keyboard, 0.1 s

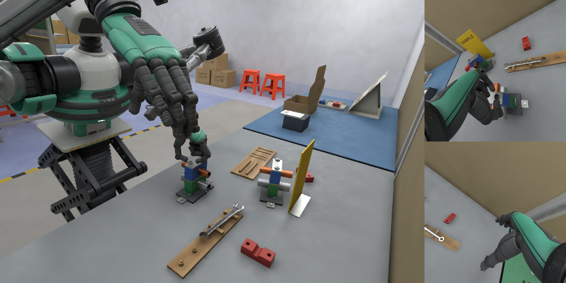R -69 122 349, 0 100 0, 82 0 -58, 96, tips 15 -12 123, 21 106 124, 4 106 125, -13 107 122, -28 104 102. L -40 367 641, 0 100 -2, -99 0 14, 11, tips 17 -29 106, 17 -66 108, 6 -43 74, -10 -40 66, -21 -39 60. Base. Camera 483, 2 42 91, 100 -6 0

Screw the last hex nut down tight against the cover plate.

L> a1 q12 x1
